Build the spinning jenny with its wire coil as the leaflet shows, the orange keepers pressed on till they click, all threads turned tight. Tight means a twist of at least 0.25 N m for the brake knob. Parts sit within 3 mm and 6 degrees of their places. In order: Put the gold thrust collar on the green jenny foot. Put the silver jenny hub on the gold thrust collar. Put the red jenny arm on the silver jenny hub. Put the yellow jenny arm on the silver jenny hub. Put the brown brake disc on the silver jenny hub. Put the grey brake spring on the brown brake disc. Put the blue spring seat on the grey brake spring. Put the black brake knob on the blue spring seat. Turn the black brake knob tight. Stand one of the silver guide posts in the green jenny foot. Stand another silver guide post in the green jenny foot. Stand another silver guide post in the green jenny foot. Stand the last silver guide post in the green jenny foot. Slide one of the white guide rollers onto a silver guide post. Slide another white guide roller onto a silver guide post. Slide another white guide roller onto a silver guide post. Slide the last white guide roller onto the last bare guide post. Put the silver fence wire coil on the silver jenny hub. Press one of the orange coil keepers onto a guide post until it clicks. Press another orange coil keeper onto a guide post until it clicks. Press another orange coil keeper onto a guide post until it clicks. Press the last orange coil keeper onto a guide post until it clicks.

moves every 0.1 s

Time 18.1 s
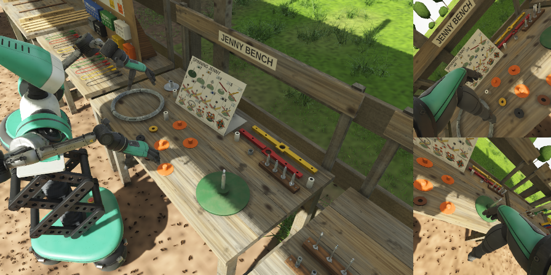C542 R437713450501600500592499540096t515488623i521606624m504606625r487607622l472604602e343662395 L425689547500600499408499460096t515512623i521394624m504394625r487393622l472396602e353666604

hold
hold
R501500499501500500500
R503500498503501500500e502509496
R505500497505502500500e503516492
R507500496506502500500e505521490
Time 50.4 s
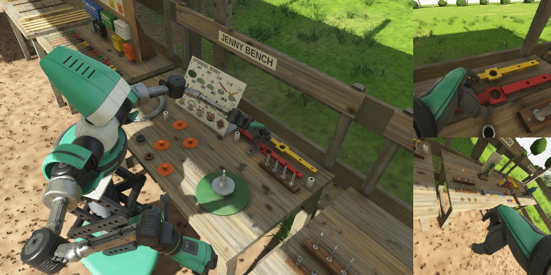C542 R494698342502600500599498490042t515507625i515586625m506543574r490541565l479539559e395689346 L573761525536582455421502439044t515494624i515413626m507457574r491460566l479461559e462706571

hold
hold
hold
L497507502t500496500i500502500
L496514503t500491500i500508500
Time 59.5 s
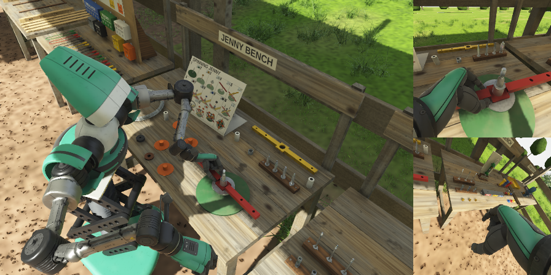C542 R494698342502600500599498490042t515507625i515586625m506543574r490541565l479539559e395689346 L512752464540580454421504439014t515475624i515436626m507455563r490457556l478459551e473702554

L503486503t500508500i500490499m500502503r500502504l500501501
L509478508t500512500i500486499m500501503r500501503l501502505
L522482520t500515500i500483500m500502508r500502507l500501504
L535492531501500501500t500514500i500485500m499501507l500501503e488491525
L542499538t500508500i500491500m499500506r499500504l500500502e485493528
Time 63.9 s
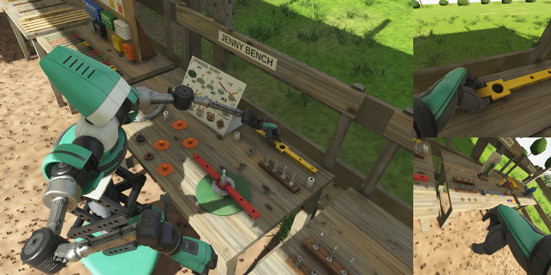C542 R494698342502600500599498490042t515507625i515586625m506543574r490541565l479539559e395689346 L591767532536582456421501438011t515472625i515434626m506456574r490459566l479461559e472709552

Lt501486495i503521493m500500497r500500497
Lt501487496i502516495m500500497l500500497
Lt501493498i501508498m500500497r500500497
Li501507498m500500497r500500497l501499498
L500498500t501492498m500500497r500500497l501499498
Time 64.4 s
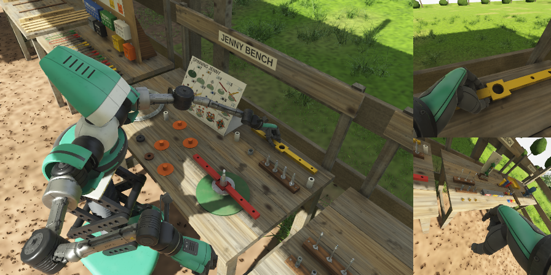C542 R494698342502600500599498490042t515507625i515586625m506543574r490541565l479539559e395689346 L591767532536582456421501438011t515473624i515438625m506456569r490459561l479460556e472709552

L500494500t501490498i502509498m500500497r500500497l500499498
L500482500e500488507
L499467499499500499500t501489497i501511497m500500497r500499497l500500498
L496453497499502499500t501487497i501514496m500500497
L491444493500505500500t502484496i502516495m500500497l500499498
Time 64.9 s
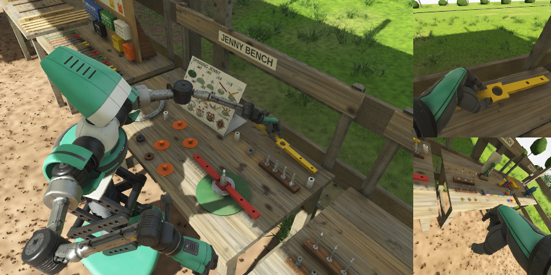C542 R495698342502600500599498490042t515507625i515586625m506543574r490541565l479539559e395689346 L591754531536582455420502439007t515470623i516441625m506456564r491459558l479459553e471704557

L485443486500510500500t503482495i503518494m500499498r499499498
L479454479500515501500t501486495i502513494l500499499
L476466473500518501500t501487495i502512494r499499499l500500499e489486519
L475475471500520501500t499506504i498490504m500501511r500502510l501503508e490490515
L481486479500514500500t500501501i500498501m500501510r500502509l501503507
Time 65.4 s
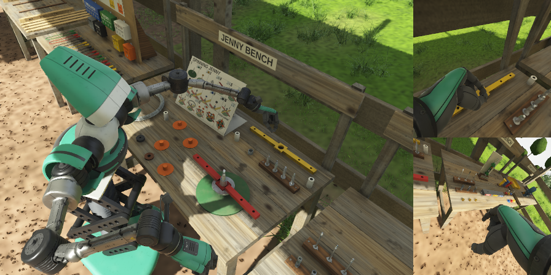C542 R495698342502600500599498490042t515507625i515586625m506543574r490541565l479539559e395689346 L579733519523582447407502463000t515462623i517447624m507456569r490460561l479461556e466695567

Lt499506503i498491503m500501509r500501508l500502507
L498501499t500504501m500500502r500500502l500500502
Lm500500501r500500501
hold
Li500499500
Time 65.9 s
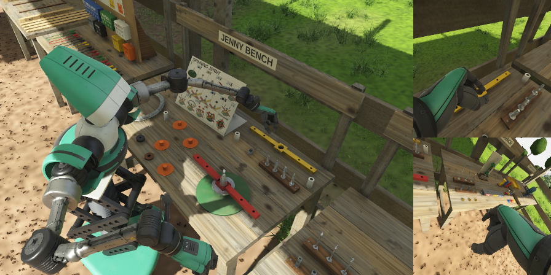C542 R495698342502600500599498490042t515507625i515586625m506543574r490541565l479539559e395689346 L578733518522582447406502465003t515467624i516440625m507456574r490460566l479461559e466695568

L502505504500497500500t500506500i500494500
L507515510500493500500t500511500i500488500
L513527516500488500500t500516500i499484500
L517535521500484500500t500517500i499482500
L518540523500483500500t500517500i500483500
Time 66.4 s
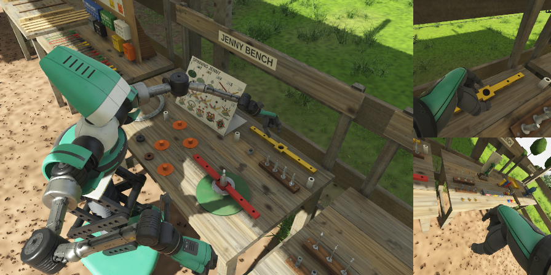C542 R495698342502600500599498490042t515507625i515586625m506543574r490541565l479539559e395689346 L584744525530582451414501449031t515485624i515421626m507456574r490460566l479461559e467698565

L517542522500483500500i500489500
L513539516500487499500
L507533508
L502522503e503506492
L500510501500499500500e502501496
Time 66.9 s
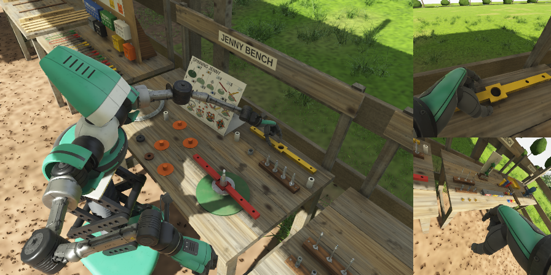C542 R495698342502600500599498490042t515507625i515586625m506543574r490541565l479539559e395689346 L589761531537582456422501437044t515494624i515413626m507456574r490460566l479461559e470705558

hold
hold
hold
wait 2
L499499501
L499499502
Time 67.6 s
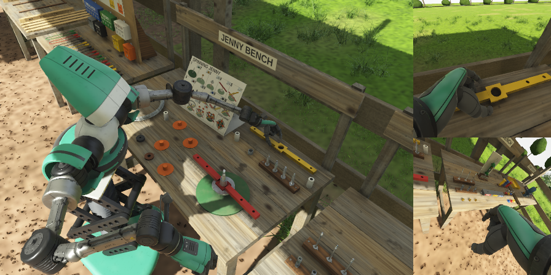C542 R494698342502600500599498490042t515507625i515586625m506543574r490541565l479539559e395689346 L589761531537582456423501436044t515494624i515413626m507456574r490460566l479461559e471705558

hold
hold
hold
L500508500501500500500t500494500i500504500
L501515500t500488500i500510500
L501517500t500487500i500511500
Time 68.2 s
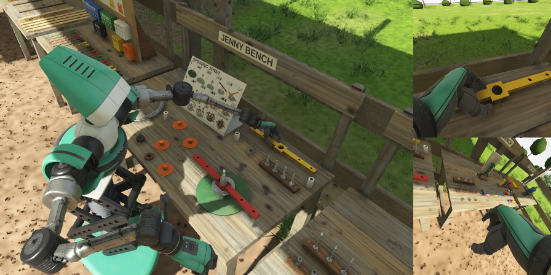C542 R494698342502600500599498490042t515507625i515586625m506543574r490541565l479539559e395689346 L589765531537582457423502437033t515486624i515420626m507456574r490460566l479461559e471706557

R500500500 L500511500t500489500i500512500
L499505500t500491500i500512500
L500501500t500492500i500513500
Lt500491500
Lt500491500i500507500
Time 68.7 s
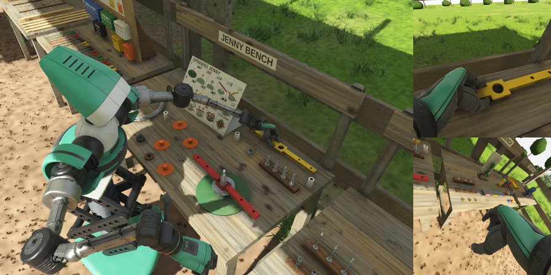C542 R494698342502600500599498490042t515507625i515586625m506543574r490541565l479539559e395689346 L589767532538582457423502436011t515472625i515435626m507456574r490460566l479461559e471708556

Lt501500499i501505498
Lt501492497i502513495m500500498r500499498l500499498
Lt502483494i504522492m500500497r500500497l501500497
Lt502478493i504522492m500500497r500500497l501500497
Lt502477492i504522492m500500497r500500497l501499497
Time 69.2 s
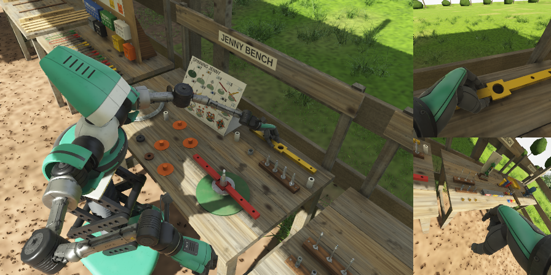C542 R495698342502600500599498490042t515507625i515586625m506543574r490541565l479539559e395689346 L589767531537582457423502436010t515472624i516438625m507456571r490460563l479461556e471708556

Lm500500497r500500497l501500498
L499497500m500500497r500500497l500500498
L499494500i503523491m500500497r500500497l500500498
L500482500500500500500
L500467499m500500497r500499497l500499498
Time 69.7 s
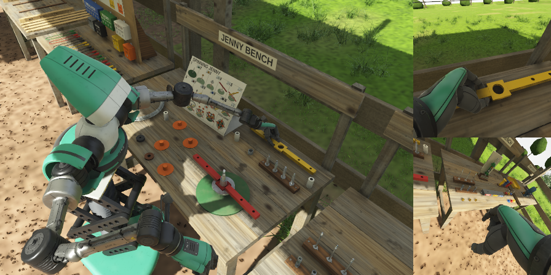C542 R495698342502600500599498490042t515507625i515586625m506543574r490541565l479539559e395689346 L589764531537582457423502436010t515472624i517438625m507456567r490460559l479460553e471707556

L496451496500503500500
L491443492499506500500m500500497e493475519
L485443485499511500500m500499498r500499499l500499499e492476520
L480450478499515500500e489481520
L476461473499518500500e489488518
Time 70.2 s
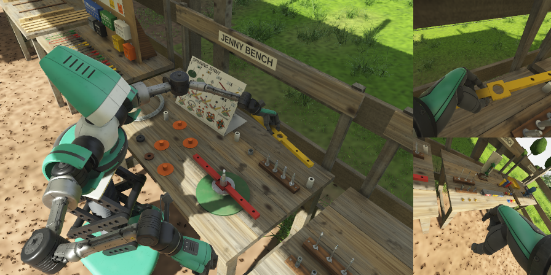C542 R495698342502600500599498490042t515507625i515586625m506543574r490541565l479539559e395689346 L583739524529583452414501450010t515472624i517438625m507455563r490458557l478459551e467697565

L474470470499520500500t503477492r499499499e489492516
L473479469499521500500e491496513
L473484469499521500500e493498510
L473486469499522500500
L473486469499522500500
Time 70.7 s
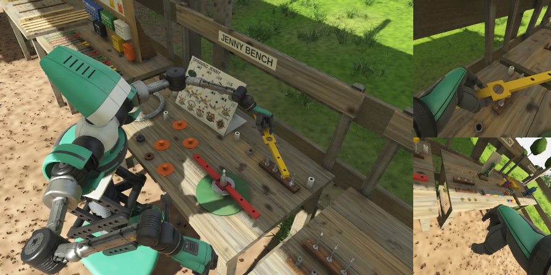C542 R495698342502600500599498490042t515507625i515586625m506543574r490541565l479539559e395689346 L570730510513583445402501479010t515472624i517438625m507455563r490458556l478458551e464694571

L472487469499521500500
L473487469499521500500
L473487469499521500500
L473486468499521501500
L473487469499521501500
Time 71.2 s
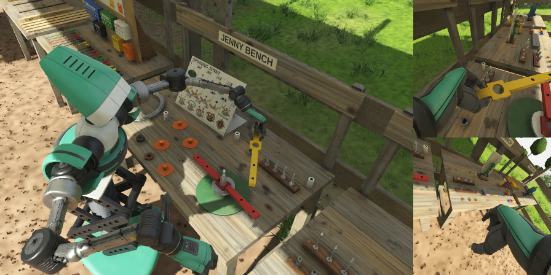C542 R495698342502600500599498490042t515507625i515586625m506543574r490541565l479539559e395689346 L555724493490583445402501519010t515472624i517438625m507455563r490458556l478458551e464695570

L473486468499521501500e505498492
L473487468499521500500e507498490
L473486468499520500500e508498488
L473487468499520501500t504477492i503522491r500499500e510500485
L473486468499521501500e510499483
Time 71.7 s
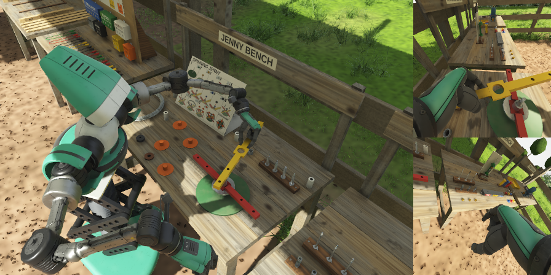C542 R495698342502600500599498490042t515507625i515586625m506543574r490541565l479539559e395689346 L542718478473583451413501550010t515472624i517438625m507455563r490458556l478458551e467694565

L474487468499521501500e511500480
L474489468499520501500e510500479
L474500470499519501500e509504480
L476513473500518501500e508509481
L485524483500512500500e505512489
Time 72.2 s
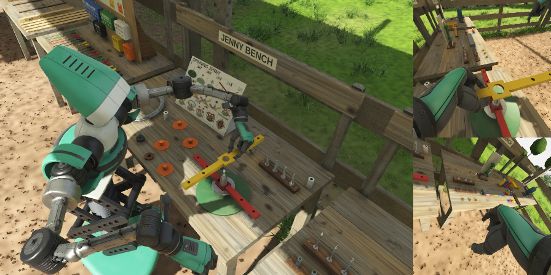C542 R494698342502600500599498490042t515507625i515586625m506543574r490541565l479539559e395689346 L527719462456582464438501578010t516472624i517438625m507455563r490457556l478458551e472696555

L494526492499505500500e501512497
L499518499
L499505501499500501500
hold
L499497500
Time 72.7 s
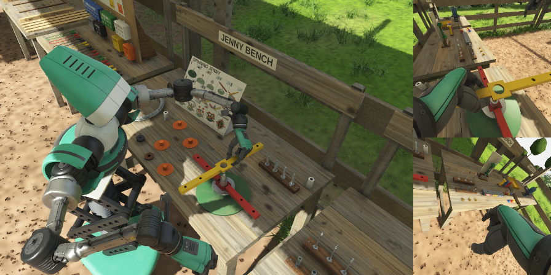C542 R495698342502600500599498490042t515507625i515586625m506543574r490541565l479539559e395689346 L526725461455582465439501579010t516472624i517438625m507455563r490457556l478458551e473699554

Lt505477492
hold
L500499501
L500505500500498499500
L501513500500497497500
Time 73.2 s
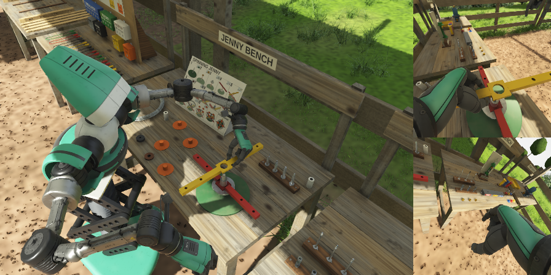C542 R495698342502600500599498490042t515507625i515586625m506543574r490541565l479539559e395689346 L527727461457583464438502578010t516472624i517438625m507455563r490457556l478458551e473699554

L500523499501498496500
L498528499503499495500
L497528499503500495500
L497522499503500496500
L498512499
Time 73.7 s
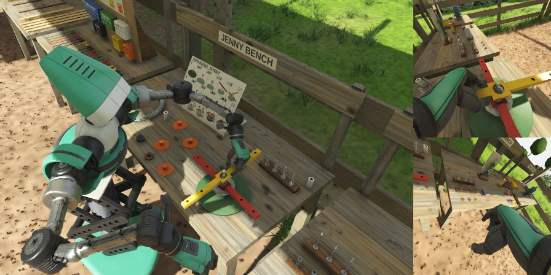C542 R495698342502600500599498490042t515507625i515586625m506543574r490541565l479539559e395689346 L526740461464588468437503578010t517472624i517438625m507455563r490457556l478459551e471704556

hold
hold
L500498501
hold
L500499501500500499500
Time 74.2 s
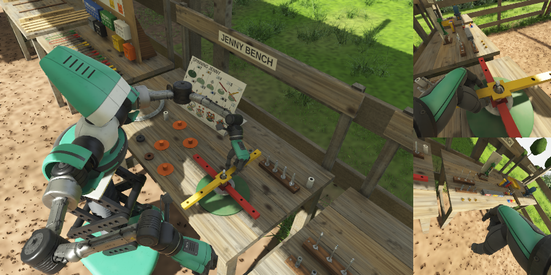C542 R495698342502600500599498490042t515507625i515586625m506543574r490541565l479539559e395689346 L526741461464588468437503578010t517472624i517438625m507455563r490457556l478459551e471704556

L499501501500500498500
L499503501500501498500e499498502
L500504501
L501502501
L502501502
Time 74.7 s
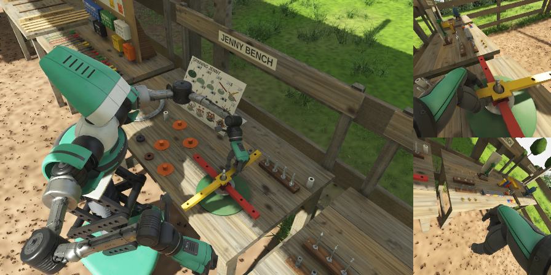C542 R495698342502600500599498490042t515507625i515586625m506543574r490541565l479539559e395689346 L527743461466589469438504578010t517472624i517438625m507455563r490457556l478459551e471704557

L502500502
L502500502499500502500
L501501502497500504500
L502504502495500506500
L501506502494499507500
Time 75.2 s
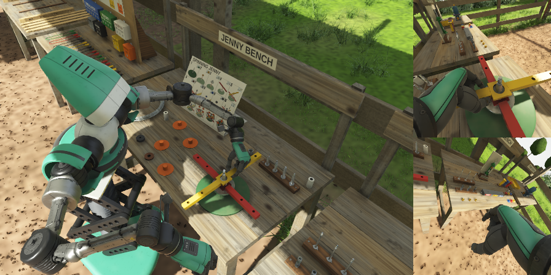C542 R494698342502600500599498490042t515507625i515586625m506543574r490541565l479539559e395689346 L527745461461585465438504578010t517472624i517438625m507455563r490457556l478459551e471706556

L500507501495500506500
L500508500496500505500
L499509500
L499509500
L499507500
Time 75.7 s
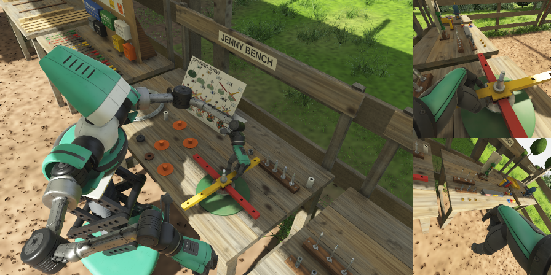C542 R495698342502600500599498490042t515507625i515586625m506543574r490541565l479539559e395689346 L527750461457582461437504578010t517472624i517438625m507455563r490457556l478459551e471710555

L499505500499500501500
L500505500499500502500
L500505500499500502500
hold
hold
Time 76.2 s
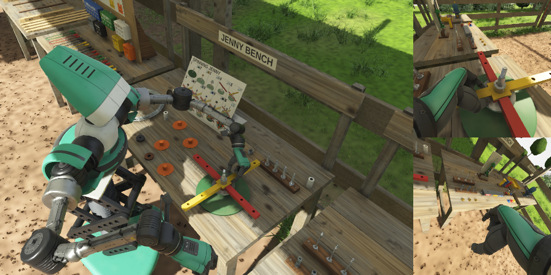C542 R495698342502600500599498490042t515507625i515586625m506543574r490541565l479539559e395689346 L527752461456581461437504578010t517472624i517438625m507455563r490457556l478459551e471712554

Lt504483495i501517494
Lt501494499i500506499
Lt500501500i500499500
Lt500501500i501499500
L499498500500500500500t501501500i501498500
L499495500t501502500
L500483501t500505500i500494500m500500502r500501501l500501501
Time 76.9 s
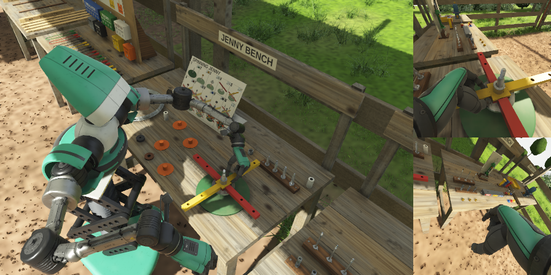C542 R495698342502600500599498490042t515507625i515586625m506543574r490541565l479539559e395689346 L527751461456581461437504578015t517475624i518434626m507455563r490457556l478459551e471712554

L499471501t499510500i499489500m500501505r500502504l500501504e502486504
L494457504500503499500t498514500i498484500m500500506r500501503l500501503e501480507
L487450507500506498500t499517500i498483499m500500506r500501506l501501505e499479510
L477450513500511497500t499513500i498486499m499500506r500501505l501501504e496481514
L468459518501515496500r500501505l501501504
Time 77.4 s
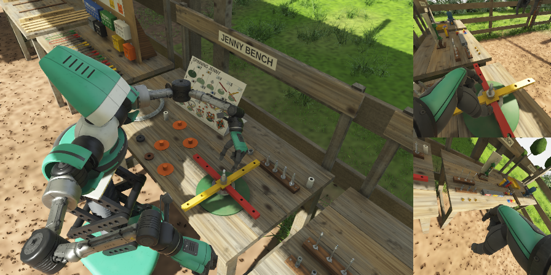C542 R494698342502600500599498490042t515507625i515586625m506543574r490541565l479539559e395689346 L522731464455582464444505583043t515493624i515413625m506456571r490459563l479460557e470703559

L463471521501518496500m500501503r500500502
L462484522501519496500i500499500r500500502l500500502
L465507519501517496500l500500501
L472527516501514497500
L483536509500509499500
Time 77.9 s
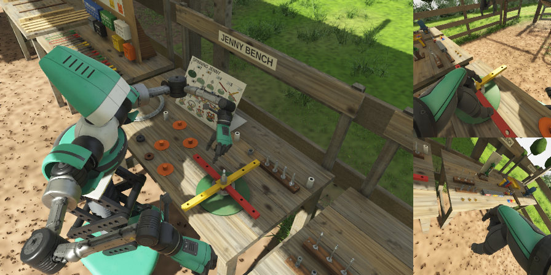C542 R494698342502600500599498490042t515507625i515586625m506543574r490541565l479539559e395689346 L504730475454586480471507596048t515496624i515410625m506457574r490460566l478461560e465703568

L493532504500504500500e496509504
L499519501
L500507500
hold
hold
hold
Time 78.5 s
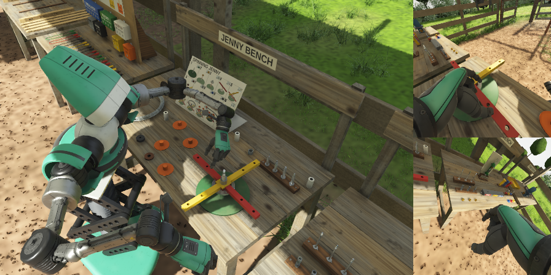C542 R494698342502600500599498490042t515507625i515586625m506543574r490541565l479539559e395689346 L503737475453586480473507596048t515496624i515410625m506457574r490460566l478461560e464706569

B496500500
B483499499
B467497499
B457496498
B458497498
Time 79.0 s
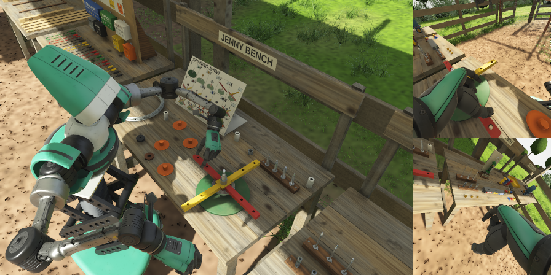C542 R484699343501600500599499490042t515507625i515586625m506543574r490541565l479539559e384689347 L493738476453586480473507596048t515496624i515410625m506457574r490460566l478461560e454706570

B468498498
hold
hold
hold
hold
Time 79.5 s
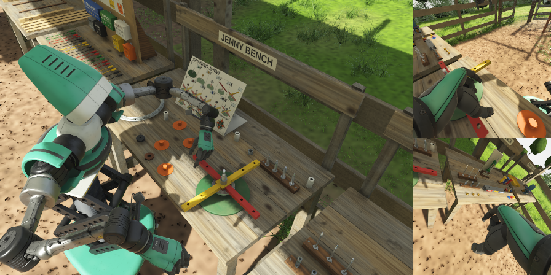C542 R477699343501600500599499489042t515507625i515586625m506543574r490541565l479539559e376689348 L486738477453586481473507596048t515496624i515410625m506457574r490460566l478461560e446706570

hold
hold
hold
hold
hold
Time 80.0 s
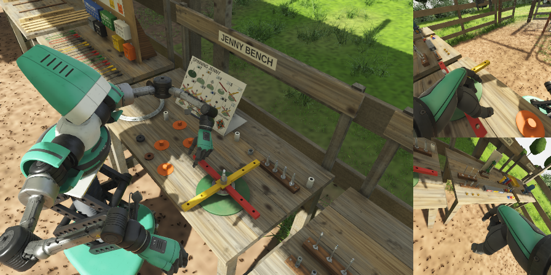C542 R475698343502600500599498489042t515507625i515586625m506543574r490541565l479539559e376689348 L485737477453586481473507596048t515496624i515410625m506457574r490460566l478461560e446706570

hold
L497500501500501500500
L488503506500505498500
L478507513500511497500
L468510519501515496500
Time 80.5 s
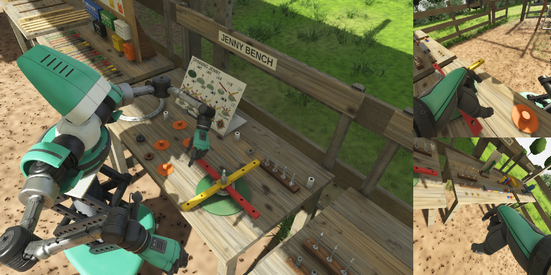C542 R475698343502600500599498489042t515507625i515586625m506543574r490541565l479539559e376689348 L479739480454588485483508598048t515496624i515410625m506457574r490460566l478461560e444706573

L461512522501518496500
L458512523501519495500
L458512523501520495500e485498517
L459513523501520495500e485497516
L459513523501520495500e484497516
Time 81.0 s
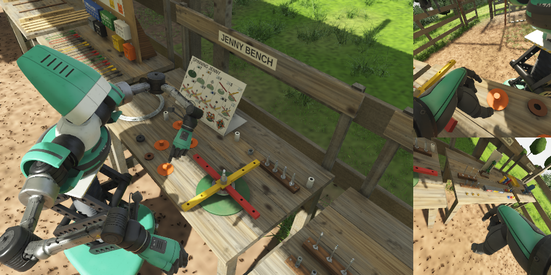C542 R475698343502600500599498489042t515507625i515586625m506543574r490541565l479539559e376689348 L461745491459591500513506599048t515496624i515410625m506457574r490460566l479461560e436707581

L458513523501520495500
L458512524501520496500
L458512524501520496500
L459513524501520495500
L459516523501519495500
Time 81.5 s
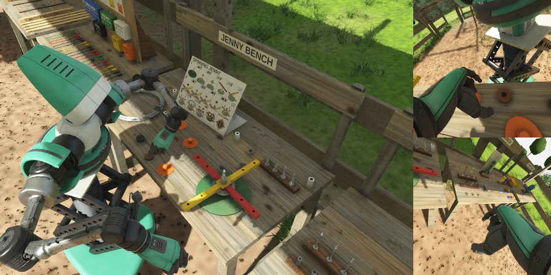C542 R475698343502600500599498489042t515507625i515586625m506543574r490541565l479539559e376689348 L440752503470595513547502588048t515496624i515410625m506457574r490460566l478461560e427705589

L462518521501518496500
L474523514501512497500
L487524507501506499500
L496517503500502500500
L499507501
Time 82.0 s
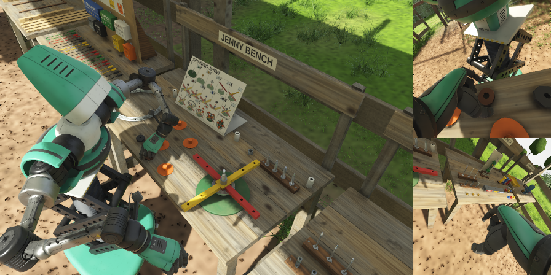C542 R475698343502600500599498489042t515507625i515586625m506543574r490541565l479539559e376689348 L429763510478596519562499578048t515496624i515410625m506457574r490460566l479461560e422706592

hold
hold
hold
R500500500 L501505501t500495500i500506500
L502510501
L501511501t500495500i500506500
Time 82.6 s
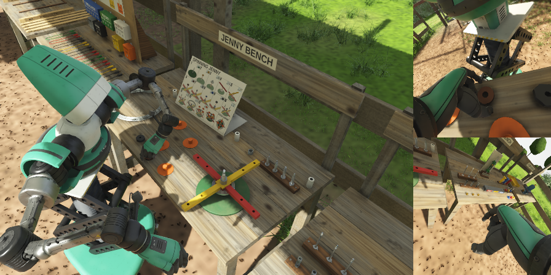C542 R475698343502600500599498489042t515507625i515586625m506543574r490541565l479539559e376689348 L429765510478596519562499578042t515493624i515415625m506457574r490460566l479461560e422707592

L500508500t500499500i500501500
L500504500t500494500i500507500m500500499r500500499l500500499
Lt500499500i500501500m499500500r501500500l501500500
Lt500495500i500507500r500500499
Lt500489499i501513499m500500497r500500497l500500498
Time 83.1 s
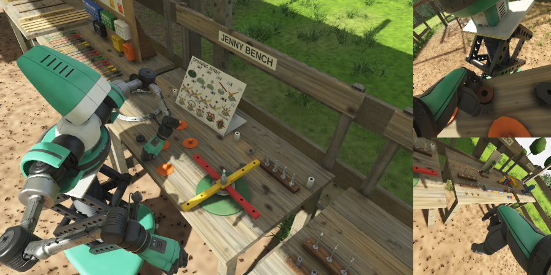C542 R475698343502600500599498489042t515507625i515586625m506543574r490541565l479539559e376689348 L429767510477596518562500578036t515489624i515418625m506457574r491460566l479461559e422707592

Lt500487499i501514499l500500497
Lt501486498i502515498m501500497r500500497l501500497
Lt501486498i501513498m500500497r500500497l501499497
Lt501485498i501515498m500500497r500500497
Li501515497m500500497r500500497l500500498
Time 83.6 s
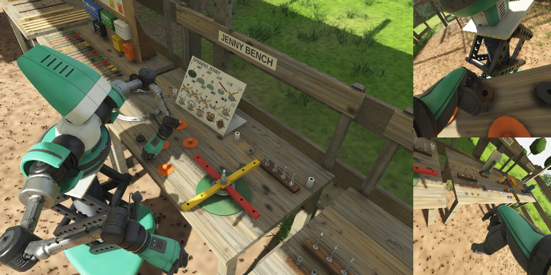C542 R475698343502600500599498489042t515507625i515586625m506543574r490541565l479539559e376689348 L429767510478596518562499579025t515482624i516427625m506457569r490460561l479460555e422707592

L500501501t501484497i501515497m500500497r500500497l500500498
Lm500500497l500500498
hold
Lm500500497r500499498l500499498
hold
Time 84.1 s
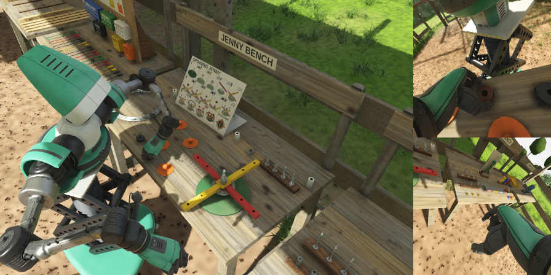C542 R475698343502600500599498489042t515507625i515586625m506543574r490541565l479539559e376689348 L429767510477596518562500578025t515482624i515427625m506457564r491459557l479460552e422707592

hold
L500500500m500498499r499498499l500499499
L500498500
L503490499501499500500
L507479496501497500500
L518472489500494500500e510493495
